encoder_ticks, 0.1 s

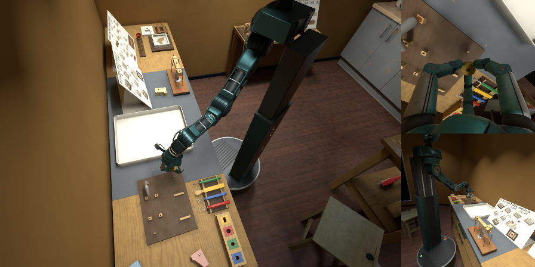R joints -96 47 54 -19 -66 -149, 52 601 919, 0 0 -100, -38 -93 0, 24, tips 0 -20 152, 18 10 152, -17 10 152. Torso joints 705. Base. Camera -311 870 1863, 36 -45 -82, -73 -68 6
957,2586,2660,1826,1301,348,24,0,-20,152,18,10,152,-17,10,152,705,0,0,2048

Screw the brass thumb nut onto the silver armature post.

957,2586,2646,1824,1313,353,9,0,-13,149,7,5,147,-8,5,148,730,0,0,2048
